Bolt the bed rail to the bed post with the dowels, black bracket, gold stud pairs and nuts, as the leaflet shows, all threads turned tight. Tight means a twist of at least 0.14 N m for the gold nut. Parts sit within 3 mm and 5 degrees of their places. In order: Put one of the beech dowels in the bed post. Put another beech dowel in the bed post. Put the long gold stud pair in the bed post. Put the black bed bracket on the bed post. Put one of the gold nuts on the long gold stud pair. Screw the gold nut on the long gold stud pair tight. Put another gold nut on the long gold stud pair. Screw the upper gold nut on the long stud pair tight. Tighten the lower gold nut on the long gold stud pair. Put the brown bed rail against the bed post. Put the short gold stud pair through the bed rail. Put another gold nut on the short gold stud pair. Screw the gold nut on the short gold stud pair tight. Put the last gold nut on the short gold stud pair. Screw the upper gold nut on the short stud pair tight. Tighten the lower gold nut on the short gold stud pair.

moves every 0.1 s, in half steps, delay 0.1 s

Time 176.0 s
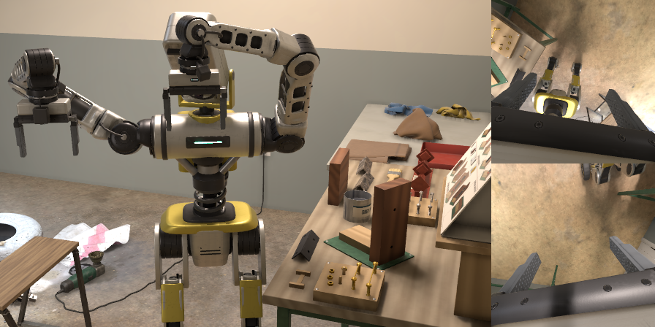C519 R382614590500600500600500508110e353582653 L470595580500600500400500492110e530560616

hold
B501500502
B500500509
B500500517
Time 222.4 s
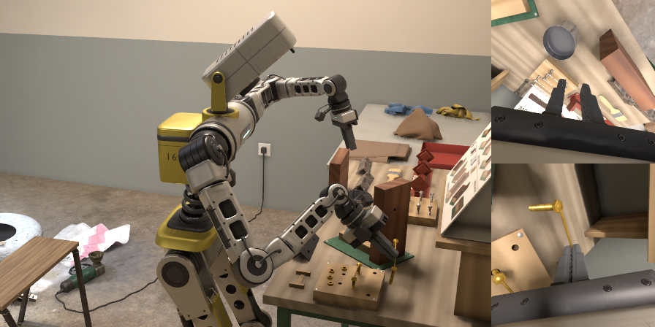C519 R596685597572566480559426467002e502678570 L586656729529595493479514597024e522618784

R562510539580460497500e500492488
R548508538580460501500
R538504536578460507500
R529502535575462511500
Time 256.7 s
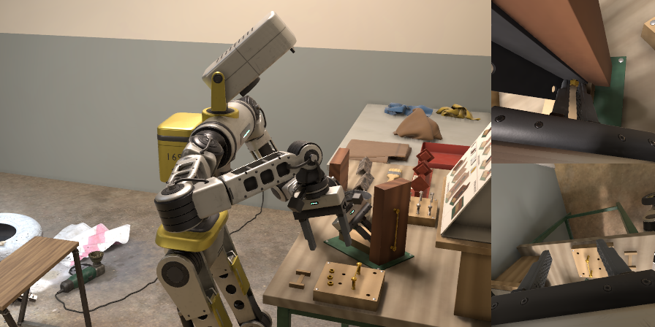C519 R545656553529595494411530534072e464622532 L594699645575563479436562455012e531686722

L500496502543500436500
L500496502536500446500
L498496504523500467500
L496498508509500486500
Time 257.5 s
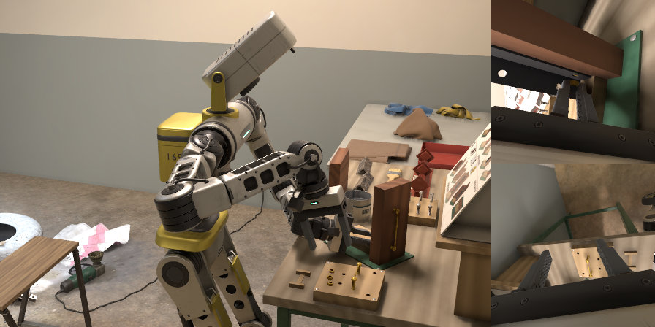C519 R545656554529595494411530534072e464622532 L593698646598520495479597485012e529687721

hold
L500502500491500514500
L500502500477500533500
L500502500464500552500
L500504500457500564500e506496512
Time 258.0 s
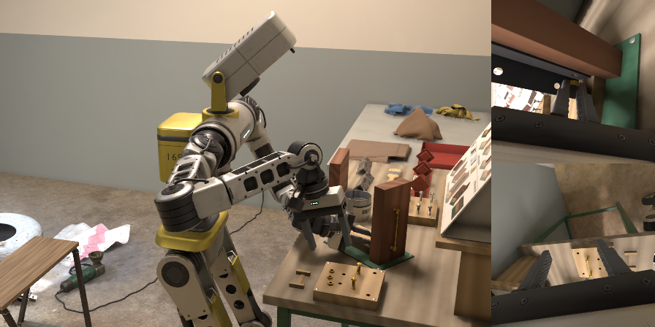C519 R545656553529595494411530534072e464622532 L593698646595531493468592477012e529687721

L500504500453500570500
L498502498451500570500
L498500496457500562500
L498498494464500550500
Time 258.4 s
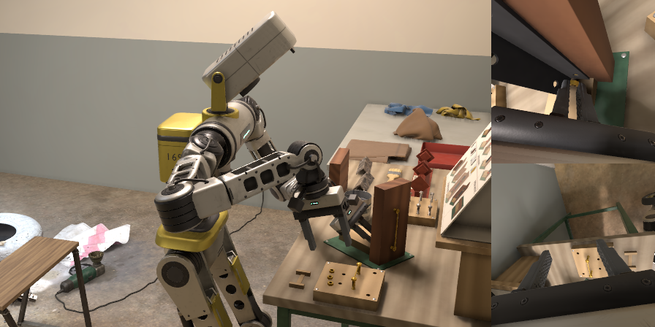C519 R545656553529595494411530534072e464622532 L593699647570567476431554451012e530687723

L502498492479500531500
L504500490494502508500
L506502494513500483500
L504504496526500463500
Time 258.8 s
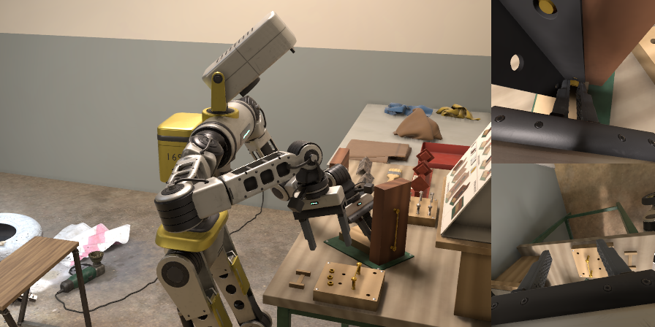C519 R545656553529595494411530534072e464622532 L593699645553576463422528445012e532686723

L504500498538500444500
L502498500545500432500
L502496500549500428500
L502496500547500430500
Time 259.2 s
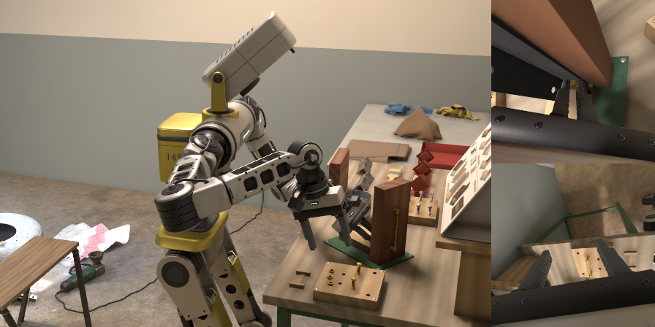C519 R545656553529595494411530534072e464622532 L594699645579559482440567457012e531687721

L500496502540500442500
L498498502530500457500
L496498506517500475500
L494500508
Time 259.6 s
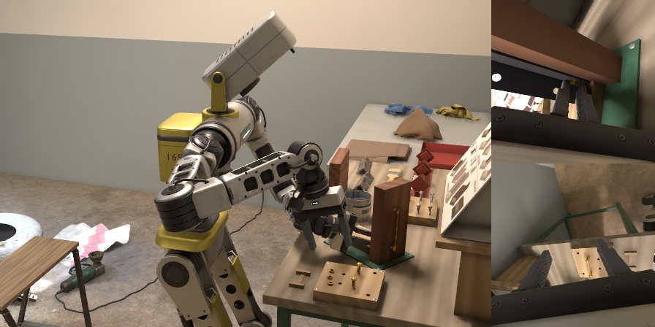C519 R545656553529595494411530534072e464622532 L594698645597524495475595482012e530687719

L494500510e504496510
hold
L500500502
L500500500
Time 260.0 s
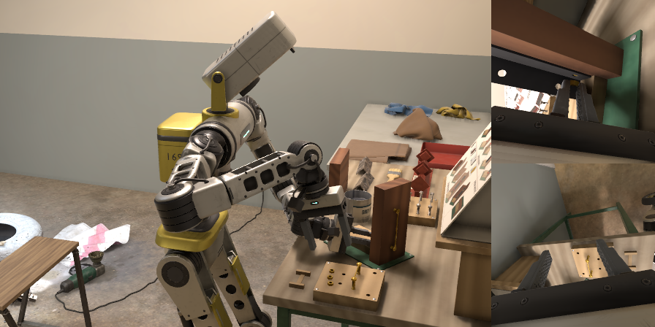C519 R545656553529595494411530534072e464622532 L593698646598520495479597485012e530687721

hold
hold
L500500500491500514500
L500502500477500533500
L500504502466500551500
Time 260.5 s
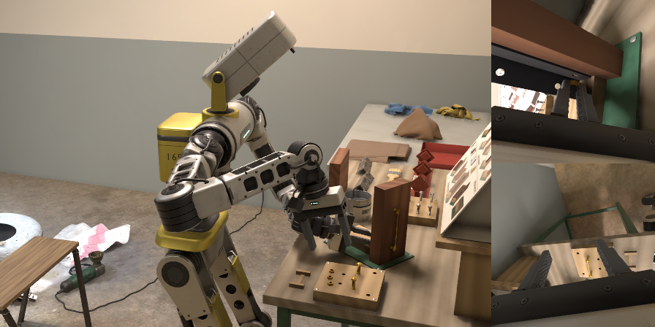C519 R545656553529595494411530534072e464622532 L593698646596527494472594480012e530687721

L500504502457500564500
L498504498451500570500
L498502496451500570500
L498500496457500562500
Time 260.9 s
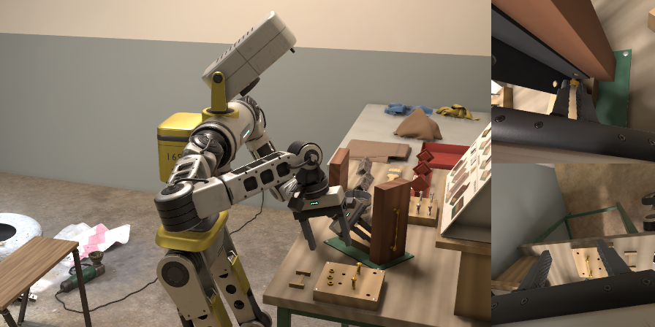C519 R545656553529595494411530534072e464622532 L593699646574564478435560454012e529687723

L498498494466500549500
L502500492479500529500
L504500492494502508500
L506502494513500483500
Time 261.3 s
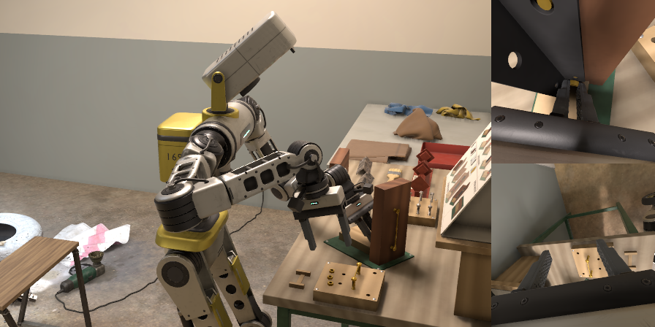C519 R545656553529595494411530534072e464622532 L593699645553576463422527444012e531686723

L504502496526500463500
L504500498538500444500
L504498500545500432500e500502494
L502498500549500428500
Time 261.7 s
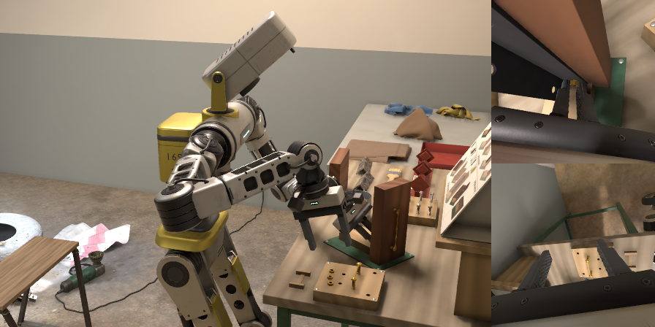C519 R545656553529595494411530534072e464622532 L594699645575563479435561454012e531686722

L502498500549500430500
L500498500540500442500
L498498502528500459500
L496498506517500477500
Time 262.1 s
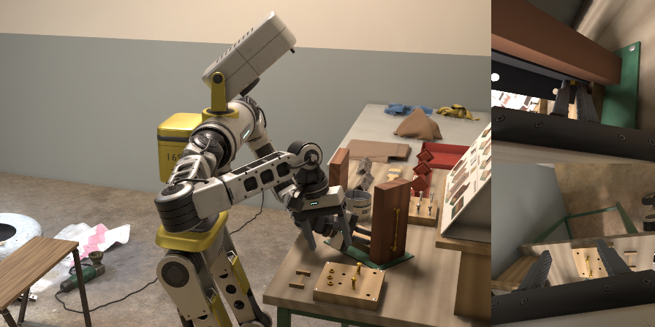C519 R545656553529595494411530534072e464622532 L594698645596526494473594480012e531687720

L494500510
L494500510
L496500506
hold
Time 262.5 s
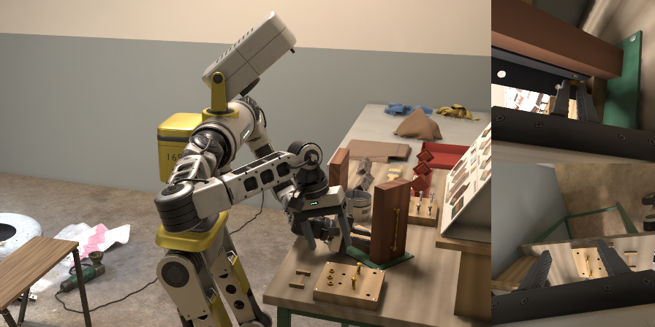C519 R545656553529595494411530534072e464622532 L593698646598521495479597485012e530687721

hold
hold
L500500500491500514500
L500502500477500533500
L500504500464500552500e502496512
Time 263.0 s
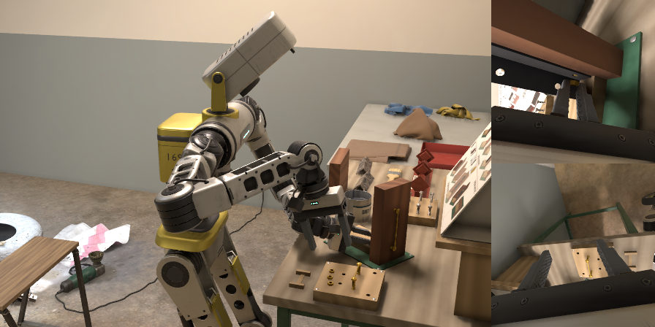C519 R545656553529595494411530534072e464622532 L593698646596527494472594480012e530687721

L500504500457500564500
L498504500453500570500
L498502498453500570500
L498500496457500562500
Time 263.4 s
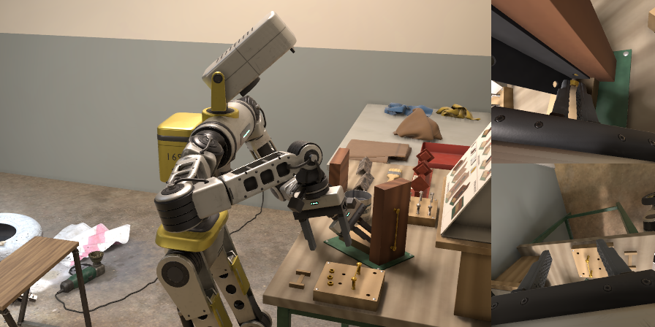C519 R545656553529595494411530534072e464622532 L593699647574564479435560454012e530686723

L498498494464500550500
L502500492479500531500
L504500490494500508500
L506502494511500484500
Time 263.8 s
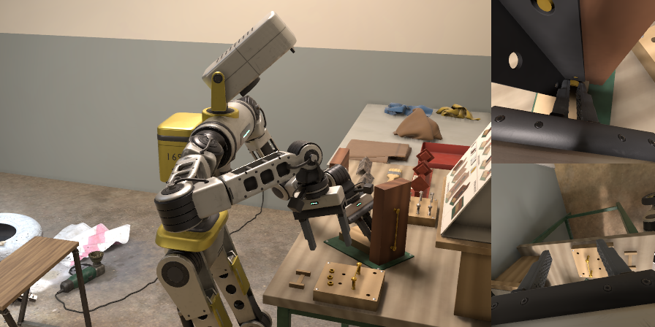C519 R545656553529595494411530534072e464622532 L593699645553577463422527444012e532686724

L504502496526500461500
L504500498540500444500
L504498500547500434500
L504498502549500428500
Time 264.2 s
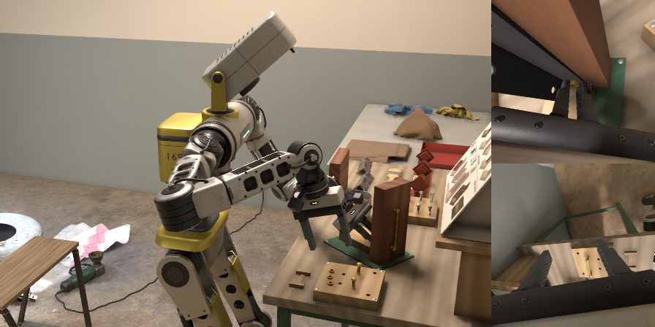C519 R545656553529595494411530534072e464622532 L594699645575563479435561454012e531686722

L502498500547500430500
L498498500540500442500e504498492
L498498502530500459500
L496498506517500477500
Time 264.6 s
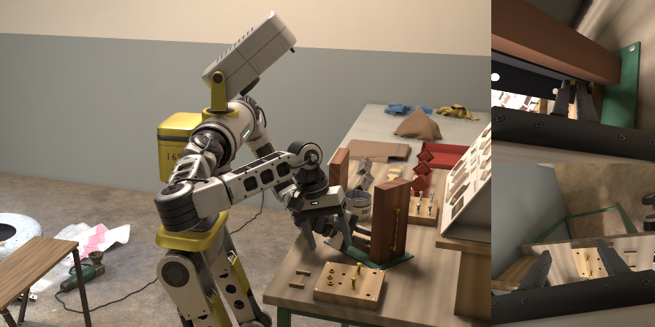C519 R545656553529595494411530534072e464622532 L594698645596527494473594480012e531686719

L494500508
L494500508
L496500506
hold
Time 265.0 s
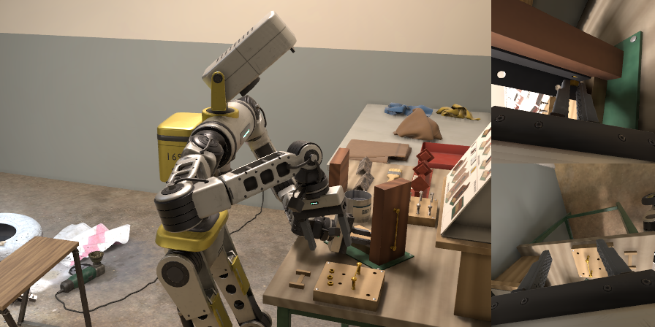C519 R545656553529595494411530534072e464622532 L593698646598521495479597485012e531686720

hold
hold
R519508519510514498460
R542518540524534497460
R562528557538552498460
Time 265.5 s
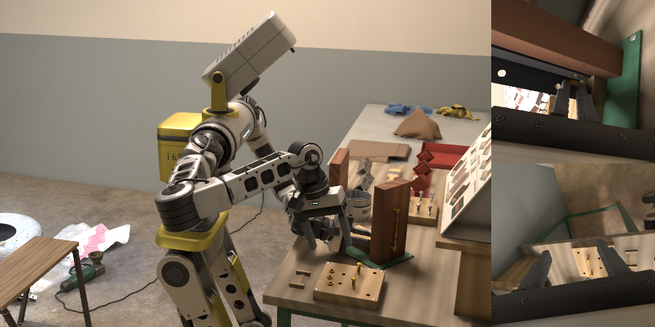C519 R546656555530595495412529538072e466623532 L593698646598521495479597485012e531686721

R573534567548566500500e570526503
R573532569554574504500e566526507
R569526563554574508500
R562526557555574512460
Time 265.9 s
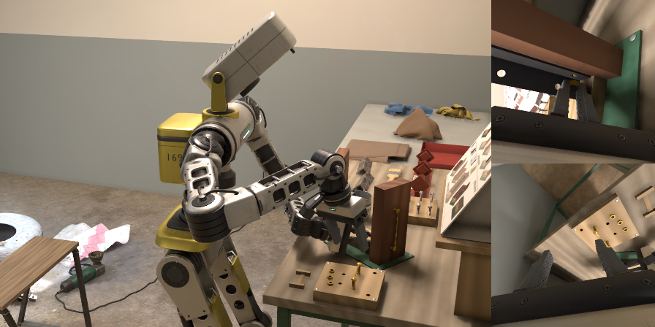C519 R561663568530594513440508580053e480629532 L593698646598521495479596485012e531687721

R560524556555572516468
R558522554555570522500
R556520552555570526500
R554520552555568530500
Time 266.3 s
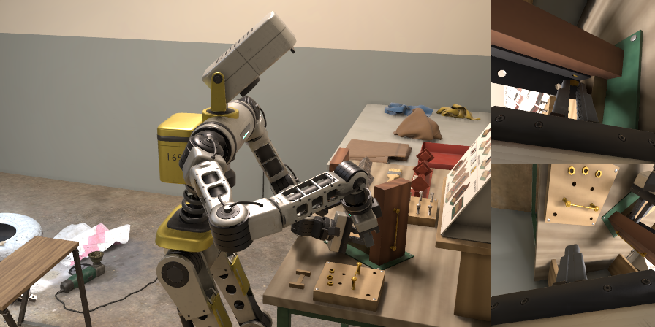C519 R574668581531589534490467594000e492636536 L593698646598521495479596485012e531687721

R552520552555566534500
R552520552556562540500
R550520552554560544500
R548520552554558546500
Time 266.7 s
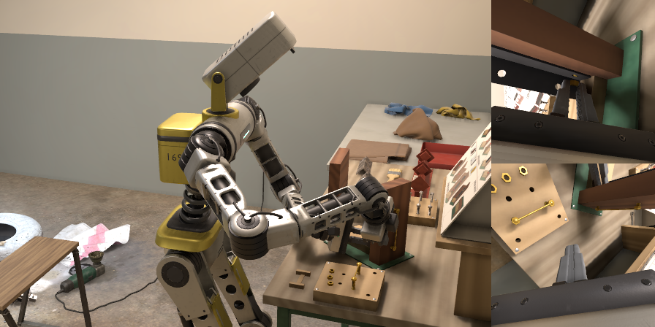C519 R585672592530579554545438565000e501643542 L593698646598521495479596485012e531687721

R548518554554556550500e539524532
R548520556552552554500
R549520560552548558500
R547526566551544560500
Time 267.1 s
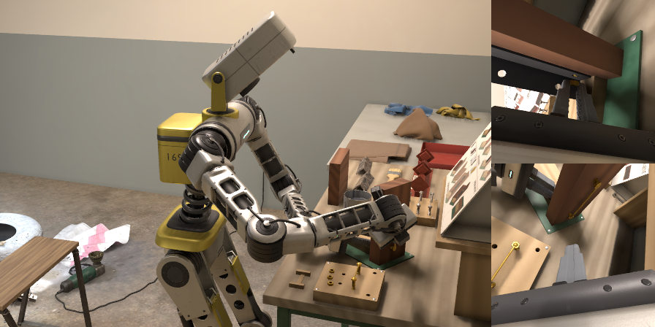C519 R596677604528565571584448514000e510648549 L593698646598521496479596485012e531687721

R545526572549540560500
R537528575538530550500
R527528571527520535500
R514524555515512517500
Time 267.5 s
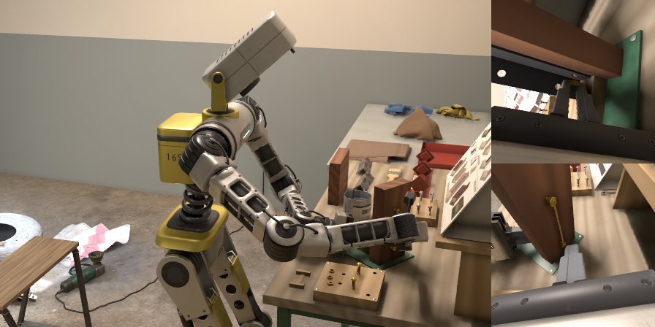C519 R605682619525550583597491477000e520655562 L593698646598521496479596485012e531687721

R506516538
R501506518
hold
hold
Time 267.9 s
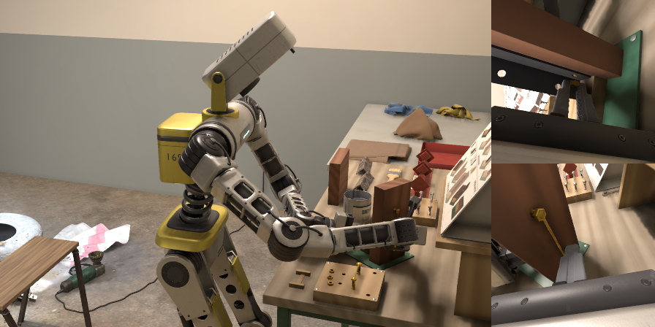C519 R607686628525546585596500471000e522658567 L593698646598521495479596485012e531687721

hold
R498502502
R496502506
R494502508
R494500508
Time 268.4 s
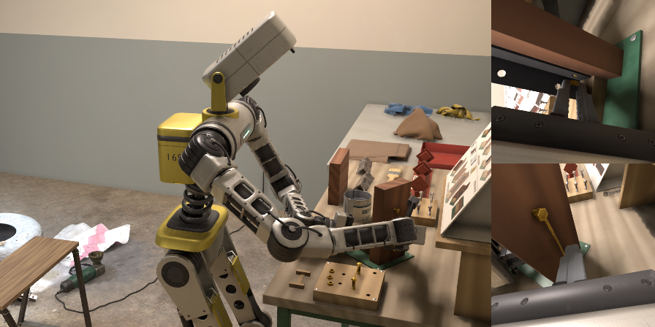C519 R606686629525546585596500471000e522658567 L593698646598521495479596485012e531687721

R492500508
R492500510498498500500
R492502510
R494500510
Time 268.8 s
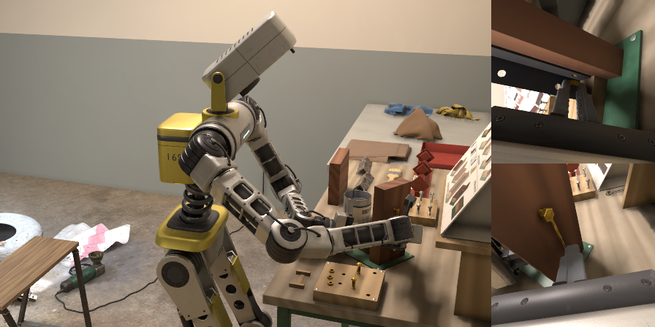C519 R605686631525547585596500472000e521658566 L593698646598521495479596485012e531687721

R494502508e498496494
R494500508
hold
hold
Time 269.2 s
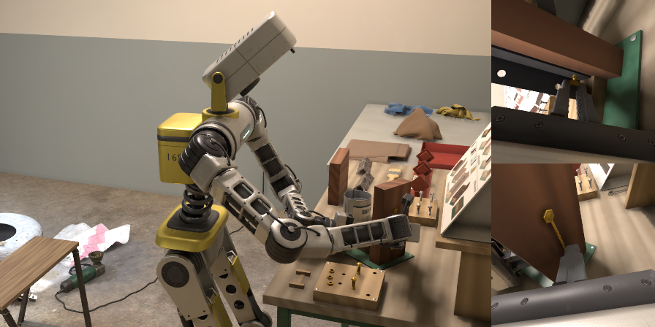C519 R604687632525547584596499472000e521658565 L593698646598521495479596485012e531687721

L500500502491500514500
L500502502479500531500
L500502500466500547500
R498500504 L500502500458500560500
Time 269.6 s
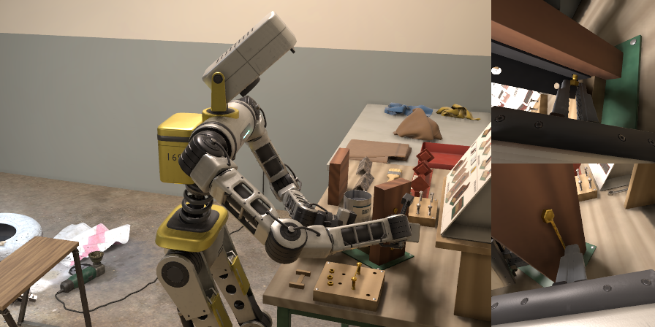C519 R604687632525547584596499472000e521658565 L593699647593535493465590475012e530687721

L498504500455500568500e507494514
L496502498453500568500
L498500496457500562500
L498500496464502552500
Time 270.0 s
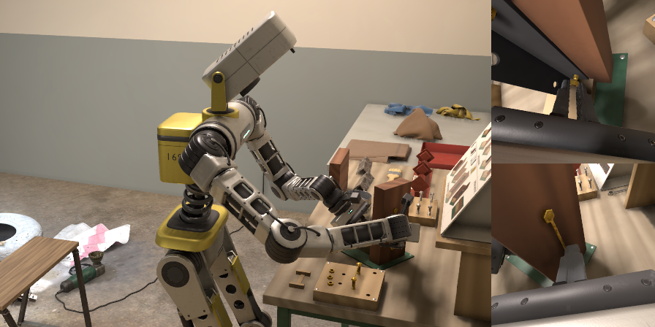C519 R604687632525547584596499472000e521658565 L593699646568569474430550450012e531686724

L500500494479502529500
L502500494496500504500
L504500496519498473500
L504500498534500451500
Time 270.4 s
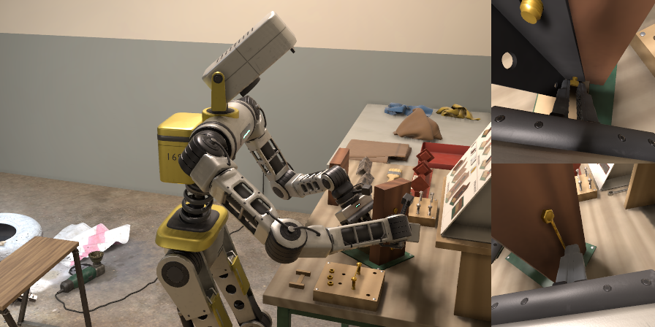C519 R604686632525547584596499472000e521658565 L593699645557575466423534446012e532685724

L504500498543500438500
L504500500547500434500
L502498500547502432500
L500498500545502436500
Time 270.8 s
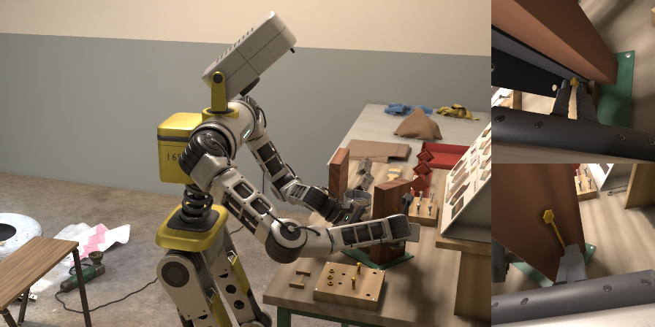C519 R604686632525547584596499471000e521658565 L594699646586549487450579464012e531686722

L498498500536500450500
L496498502523500469500
L496500504511502486500
L496500504
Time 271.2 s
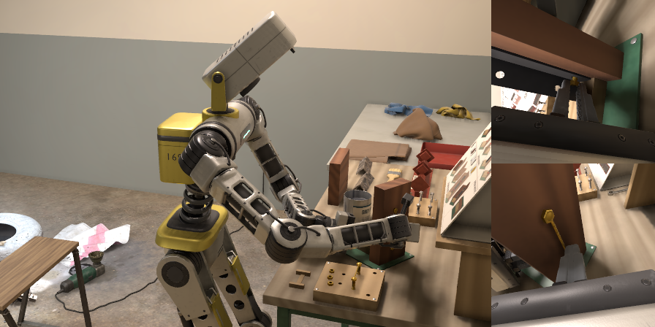C519 R604687632525547584596499472000e521658565 L593698646598521495478596484012e530687720

hold
hold
hold
R500498494
R501494484
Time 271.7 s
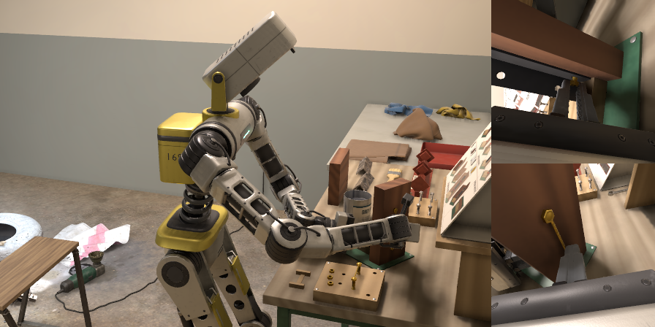C519 R604687632525547585596500472000e521658565 L593698646598521494479597485012e530687721

R501486466
R498478450
R487468436
R481462431
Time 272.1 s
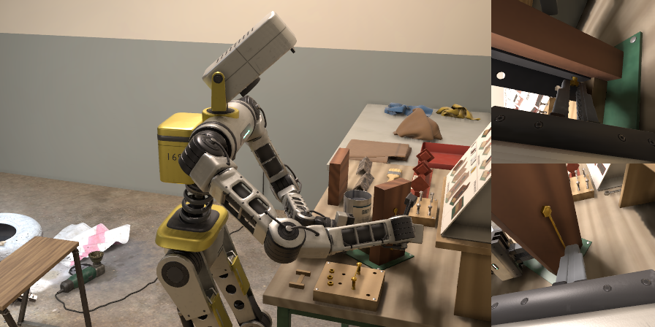C519 R604683624525547585596500472000e520656563 L593698646598521494479597485012e530687721

R480464441
R484474457
R491486478 L496500506500498500500
Le504498502
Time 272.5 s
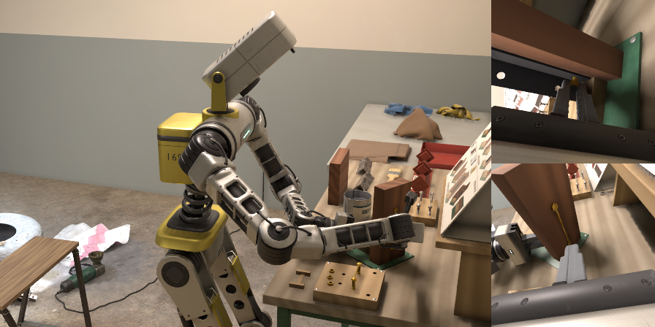C519 R600677612525547585596500472000e515653556 L593698646598521494479597485012e530687721

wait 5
R500498502
hold
hold
hold
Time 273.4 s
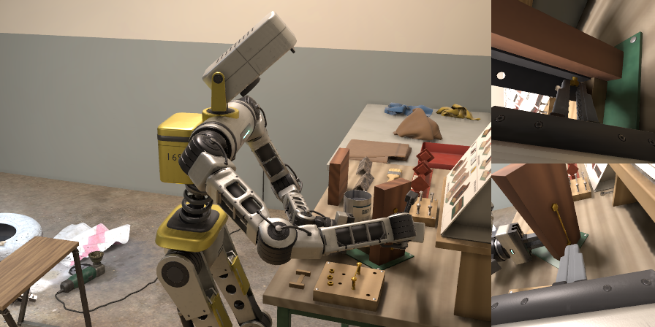C519 R600676612525547585596500472000e515653555 L593698646598521494479596485012e531686721

L502500498
L506500492
hold
L502500496
hold
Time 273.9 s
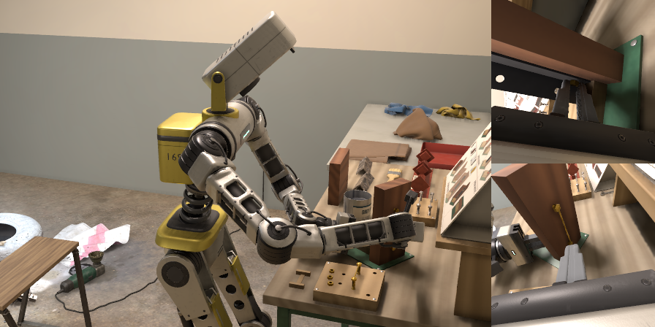C519 R600676613525547585596500472000e515653556 L594698645598521495479597485012e531686719

L500500500496500504510
L498498496481500529505
L494498496462500556500
L492504494447502578500
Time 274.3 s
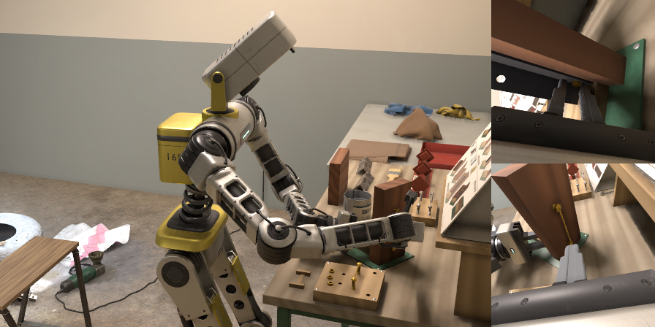C519 R600676613525547585596500472000e515653556 L594697645596528494471593479019e531686719

L498498498440500587500e508494512
L500500500443500580500
L500504500453500568500
L498504498470500543500
